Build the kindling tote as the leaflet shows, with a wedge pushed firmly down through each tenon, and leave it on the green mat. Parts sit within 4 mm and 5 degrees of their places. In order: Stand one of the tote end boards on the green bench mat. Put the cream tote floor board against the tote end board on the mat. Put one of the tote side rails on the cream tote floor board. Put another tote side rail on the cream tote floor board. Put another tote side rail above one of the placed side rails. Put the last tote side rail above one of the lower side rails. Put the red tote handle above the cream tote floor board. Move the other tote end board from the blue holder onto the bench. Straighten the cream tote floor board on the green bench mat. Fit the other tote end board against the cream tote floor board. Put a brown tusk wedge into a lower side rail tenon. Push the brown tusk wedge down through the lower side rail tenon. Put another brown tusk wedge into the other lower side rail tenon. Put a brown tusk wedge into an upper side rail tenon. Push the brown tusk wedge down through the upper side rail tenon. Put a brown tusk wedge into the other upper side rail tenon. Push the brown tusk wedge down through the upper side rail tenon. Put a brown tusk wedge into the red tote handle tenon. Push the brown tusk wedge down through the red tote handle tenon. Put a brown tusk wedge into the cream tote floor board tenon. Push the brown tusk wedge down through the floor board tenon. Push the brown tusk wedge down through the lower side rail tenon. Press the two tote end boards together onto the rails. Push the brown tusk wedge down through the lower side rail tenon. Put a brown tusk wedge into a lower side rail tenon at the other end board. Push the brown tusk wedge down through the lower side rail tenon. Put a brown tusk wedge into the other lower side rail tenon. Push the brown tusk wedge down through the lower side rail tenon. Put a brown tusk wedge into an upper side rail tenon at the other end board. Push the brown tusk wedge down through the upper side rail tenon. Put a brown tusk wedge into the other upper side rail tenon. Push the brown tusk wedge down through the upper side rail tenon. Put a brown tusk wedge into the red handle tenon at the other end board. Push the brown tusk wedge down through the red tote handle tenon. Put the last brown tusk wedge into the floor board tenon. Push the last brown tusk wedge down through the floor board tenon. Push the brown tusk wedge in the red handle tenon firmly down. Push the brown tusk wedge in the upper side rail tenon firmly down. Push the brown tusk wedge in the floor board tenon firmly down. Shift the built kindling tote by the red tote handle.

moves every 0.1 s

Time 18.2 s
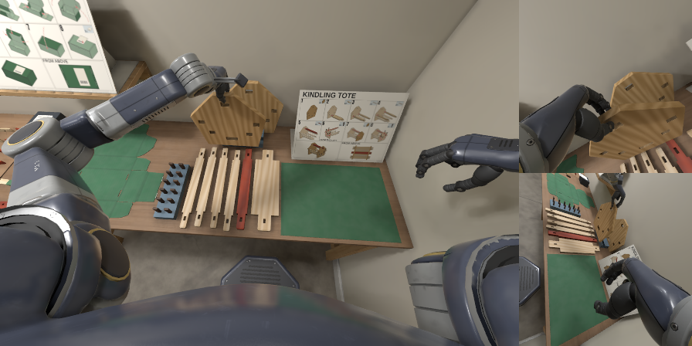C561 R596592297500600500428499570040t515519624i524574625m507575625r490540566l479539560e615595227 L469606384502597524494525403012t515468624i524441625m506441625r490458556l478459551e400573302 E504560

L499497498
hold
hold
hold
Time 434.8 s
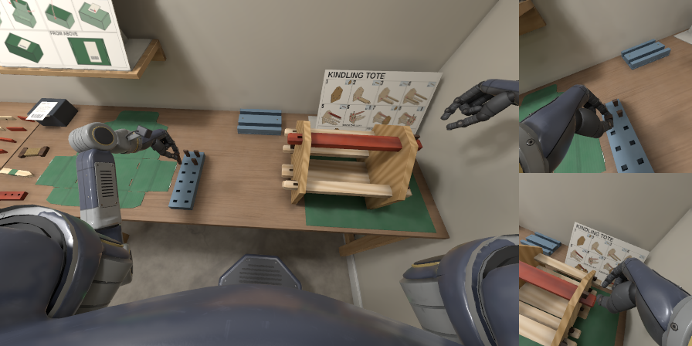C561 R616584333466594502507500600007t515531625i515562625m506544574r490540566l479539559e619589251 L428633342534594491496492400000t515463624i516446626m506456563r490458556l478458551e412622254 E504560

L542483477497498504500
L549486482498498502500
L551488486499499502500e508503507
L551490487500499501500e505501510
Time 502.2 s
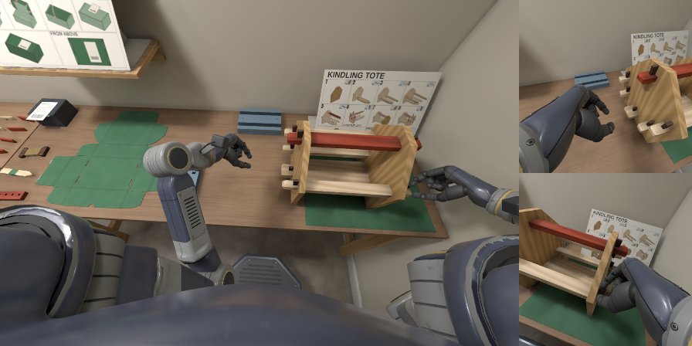C561 R605616302457589516507486599007t515531625i515562626m506544574r490540566l479539559e583624231 L491616326560580496494500400008t515470624i515437625m506456574r490460566l479461559e471628246 E504560

R499506501
R498507501499500501500
R498507500e494503505
R499506500e492504506
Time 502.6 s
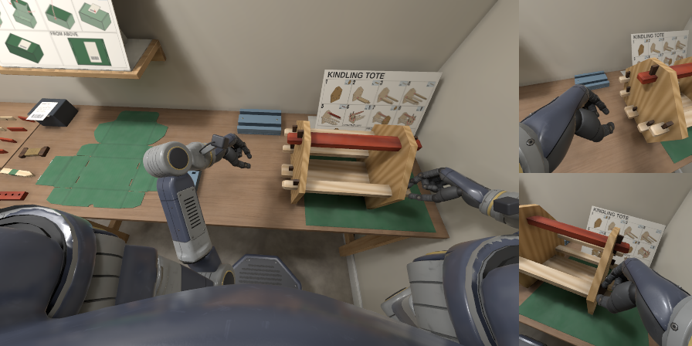C561 R605620303456588516508486599006t515531625i515562625m506544574r490540566l479539559e581625232 L491616326560580496494500400008t515470624i515437625m506456574r490460566l479461559e471628246 E504560

R499506499e493504505
R499506499
R499506499
R499505499
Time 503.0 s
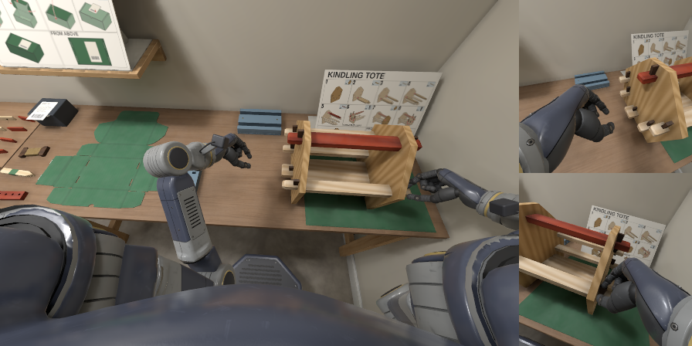C561 R605621303456588516507486599006t515531625i516562625m506544574r490540566l479539559e579626233 L491616326560580496494500400008t515470624i515437625m506456574r490460566l479461559e471628246 E504560

hold
Ri499501500
hold
Ri499502500
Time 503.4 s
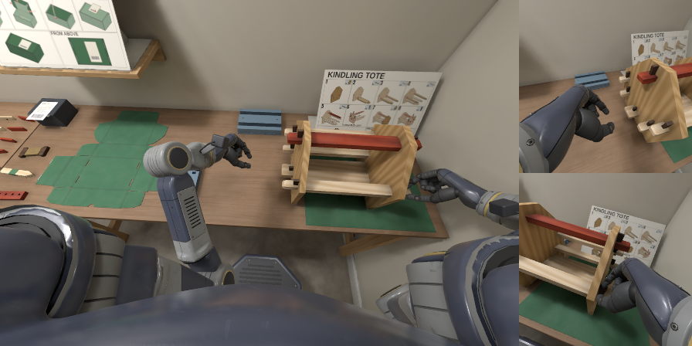C561 R605621303456588516507486599006t515531625i515562625m506544574r490540566l479539559e579626233 L491616326560580496494500400008t515470624i515437625m506456574r490460566l479461559e472628246 E504560

hold
hold
hold
Ri499502501
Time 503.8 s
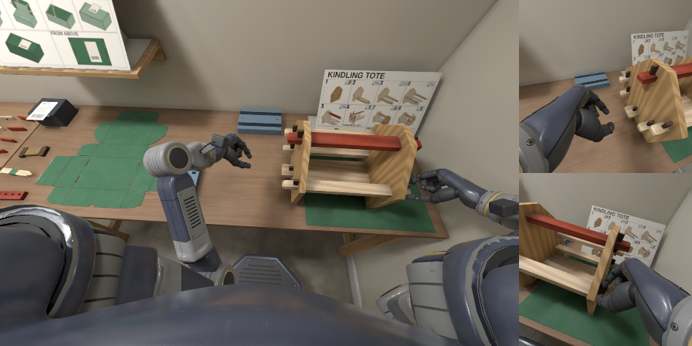C561 R605621303456588516507486599006t515531625i515562625m506544574r490540566l479539559e579626233 L491616326560580496494500400008t515470624i515437625m506456574r490460566l479461559e472628246 E504560

hold
hold
hold
hold
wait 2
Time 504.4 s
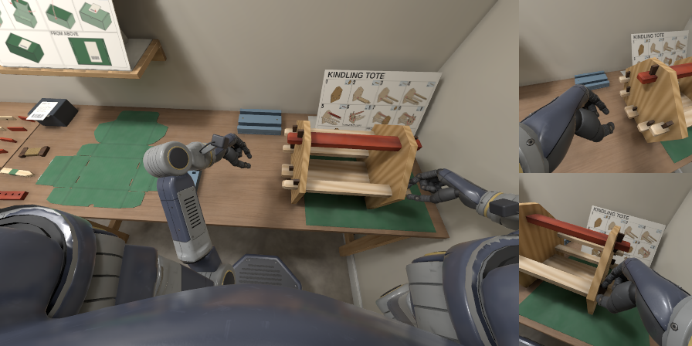C561 R605621303456588516507486599006t515531625i515562625m506544574r490540566l479539559e579626233 L491616326560580496494500400008t515470624i515437625m506456574r490460566l479461559e472628246 E504560

hold
hold
hold
hold
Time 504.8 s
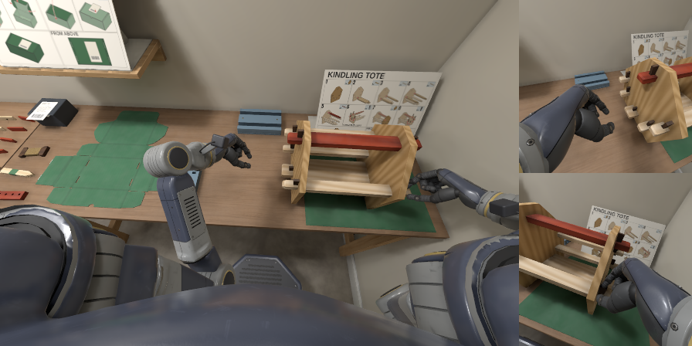C561 R605621303456588516507486599006t515531625i515562625m506544574r490540566l479539559e579626233 L491616326560580496494500400008t515470624i515437625m506456574r490460566l479461559e472628246 E504560

hold
hold
hold
hold
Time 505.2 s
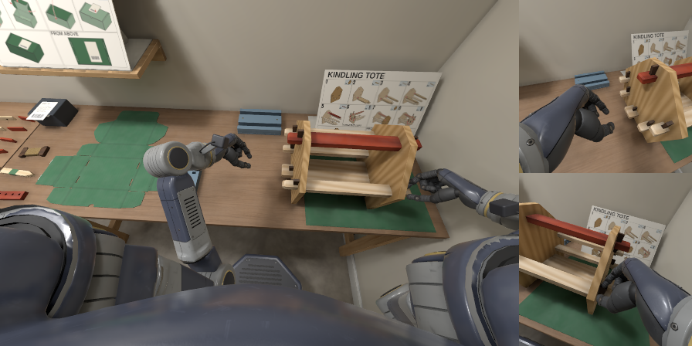C561 R605621303456588516507486599006t515531625i515562625m506544574r490540566l479539559e579626233 L491616326560580496494500400008t515470624i515437625m506456574r490460566l479461559e472628246 E504560

Ri499503501
hold
hold
hold
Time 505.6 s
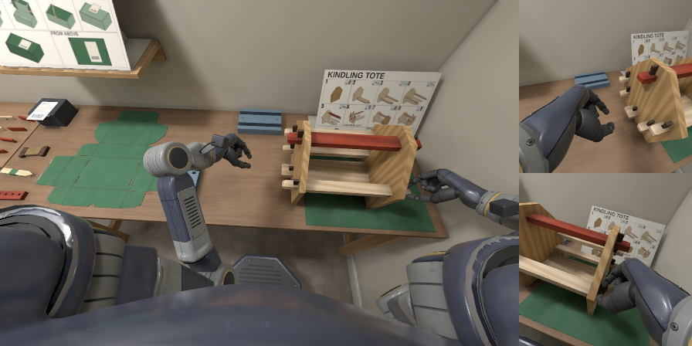C561 R605621303456588516507486599007t515531625i515562626m506544574r490540566l479539559e579626234 L491616326560580496494500400008t515470624i515437625m506456574r490460566l479461559e472628246 E504560

hold
hold
hold
hold
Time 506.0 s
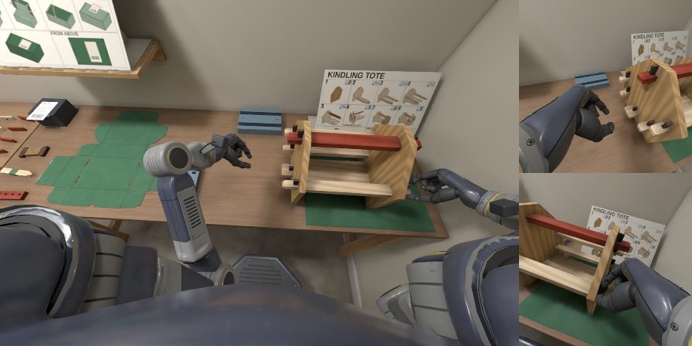C561 R605621303456588516507486599007t515531625i515562626m506544574r490540566l479539559e579626233 L491616326560580496494500400008t515470624i515437625m506456574r490460566l479461559e472628246 E504560

hold
hold
hold
hold
hold
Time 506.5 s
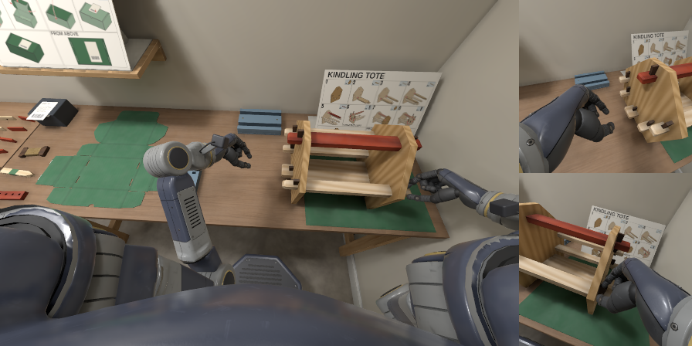C561 R605621303456588516507486599007t515531625i515562626m506544574r490540566l479539559e579626234 L491616326560580496494500400008t515470624i515437625m506456574r490460566l479461559e472628246 E504560

hold
hold
hold
hold
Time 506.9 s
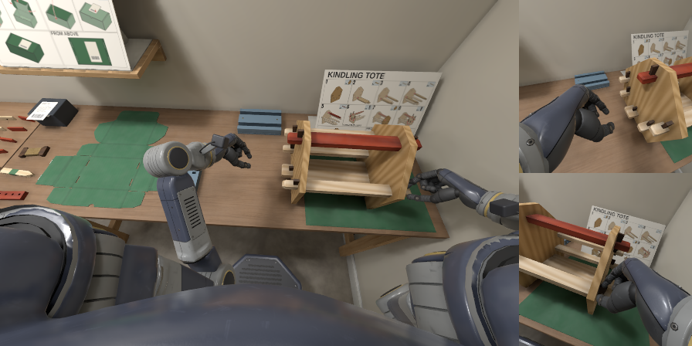C561 R605621303456588516507486599007t515531625i515562626m506544574r490540566l479539559e579626234 L491616326560580496494500400008t515470624i515437625m506456574r490460566l479461559e472628246 E504560

hold
hold
hold
Ri498503500
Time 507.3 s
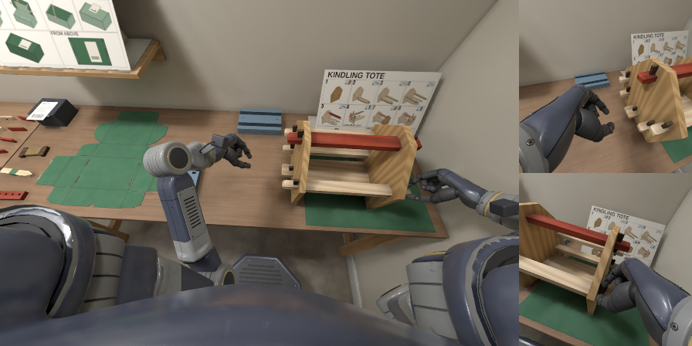C561 R605621303456588516507486599007t515531625i515562626m506544574r490540566l479539559e579626234 L491616326560580496494500400008t515470624i515437625m506456574r490460566l479461559e472628246 E504560

hold
hold
hold
hold
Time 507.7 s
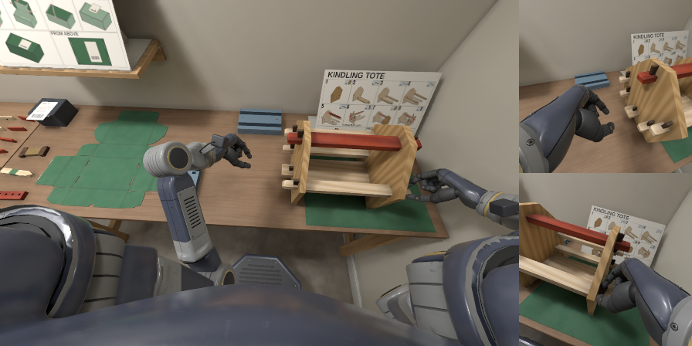C561 R605621303456588516507486599007t515531625i515563625m506544574r490540566l479539559e579626233 L491616326560580496494500400008t515470624i515437625m506456574r490460566l479461559e472628246 E504560

hold
hold
Ri499502501
hold
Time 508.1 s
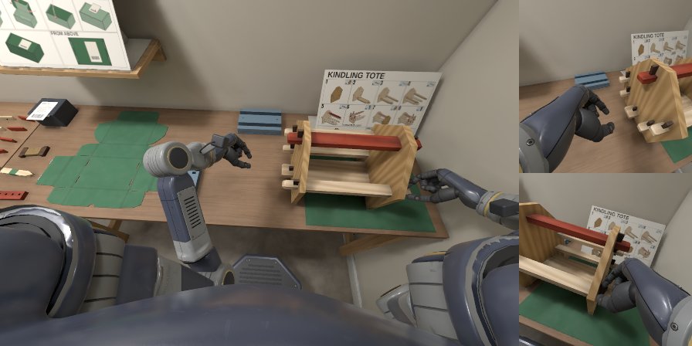C561 R605621303456588516507486599007t515531625i515563625m506544574r490540566l479539559e579626233 L491616326560580496494500400008t515470624i515437625m506456574r490460566l479461559e472628246 E504560

hold
hold
hold
hold
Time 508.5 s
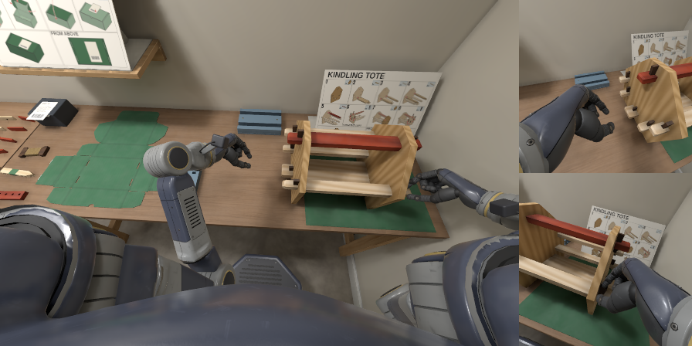C561 R605621303456588516507485599007t515531625i515562626m506544574r490540566l479539559e579626233 L491616326560580496494500400008t515470624i515437625m506456574r490460566l479461559e472628246 E504560

hold
hold
hold
hold
hold
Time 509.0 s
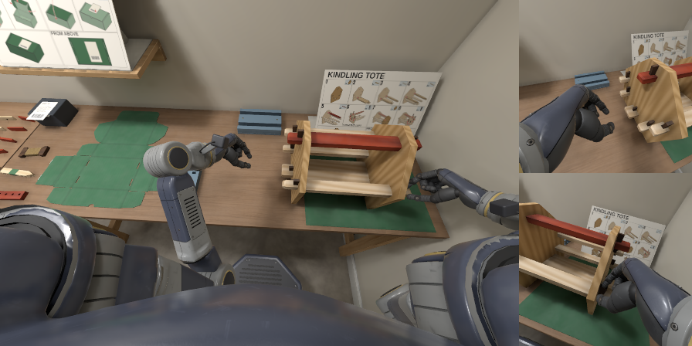C561 R605621303456588516507485599007t515531625i515562626m506544574r490540566l479539559e579626233 L491616326560580496494500400008t515470624i515437625m506456574r490460566l479461559e472628246 E504560

hold
hold
hold
hold
hold
